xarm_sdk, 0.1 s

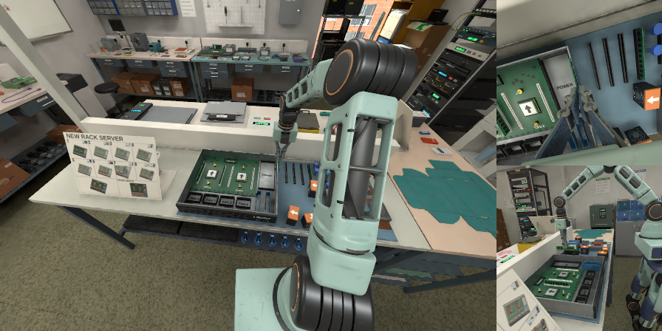R 569 -29 136, 0 0 -100, -15 -99 0, 2. Base. Head -1 47. Camera -1 133 696, 68 -1 -73, -2 -100 0
arm.set_servo_cartesian([569.0, -28.8, 136.2, 180.0, 0.0, -8.3])
arm.set_gripper_position(13)
base.move(0.0, 0.0, 0.0)
head.move(-1.0, 47.0)

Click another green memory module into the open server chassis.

arm.set_servo_cartesian([566.0, 25.8, 139.2, 180.1, 0.0, -8.3])
arm.set_gripper_position(0)
base.move(-0.1, -0.1, 0.0)
